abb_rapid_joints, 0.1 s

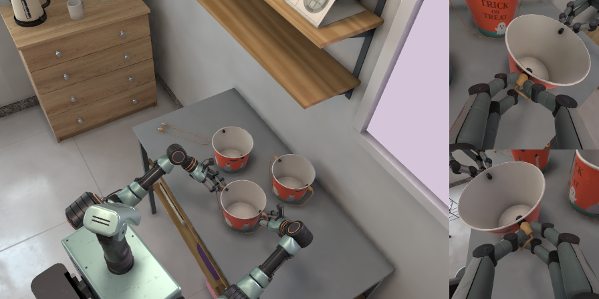R joints 38 -7 72 42 -93 35, 629 -8 133, 14 75 -65, 94 -31 -16, 0, tips 0 -5 144, 12 17 149, -12 -3 142. L joints 18 23 99 62 -82 60, 586 208 135, 43 -63 -65, -70 -68 20, 0, tips 0 6 143, 12 -16 149, -12 4 141. Torso joints 696. Base. Camera -88 -508 1576, 44 46 -77, 75 -66 4
T_ROB_R: MoveAbsJ [37.6,-6.9,71.5,42.2,-93.3,34.8], vmax, fine, tool0;
T_ROB_R: g_MoveTo 0.0;
T_ROB_R: Set_thumb [0.0,-5.4,143.8];
T_ROB_R: Set_index [11.5,16.6,149.0];
T_ROB_R: Set_middle [-11.5,-2.8,141.6];
T_ROB_L: MoveAbsJ [17.6,23.0,99.4,61.6,-81.9,59.9], vmax, fine, tool0;
T_ROB_L: g_MoveTo 0.0;
T_ROB_L: Set_thumb [0.0,6.3,143.2];
T_ROB_L: Set_index [11.5,-15.9,148.6];
T_ROB_L: Set_middle [-11.5,3.8,140.9];
Set_torso [695.8];
Set_base [0.0,0.0,0.0];

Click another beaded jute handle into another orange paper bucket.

T_ROB_R: MoveAbsJ [37.6,-7.1,71.4,41.9,-93.2,34.8], vmax, fine, tool0;
T_ROB_R: Set_thumb [0.0,23.1,123.3];
T_ROB_R: Set_index [11.5,-19.4,130.0];
T_ROB_R: Set_middle [-11.5,-16.6,132.7];
T_ROB_L: MoveAbsJ [17.8,22.3,99.3,60.9,-82.2,59.9], vmax, fine, tool0;
T_ROB_L: Set_thumb [0.0,-5.1,137.5];
T_ROB_L: Set_index [11.5,4.4,140.3];
T_ROB_L: Set_middle [-11.5,3.3,140.8];
Set_base [0.2,0.1,0.0];
